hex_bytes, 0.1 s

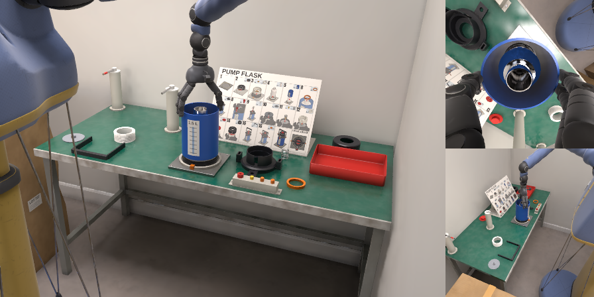R -73 604 1633, 0 100 1, -94 1 -35, 141, tips 0 -82 178, 15 81 179, -15 82 179. Base. Camera 846, 1 43 90, 100 -2 0

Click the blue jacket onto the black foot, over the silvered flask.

8017F48287FD80281C2B6800800800800800800800800800800800800
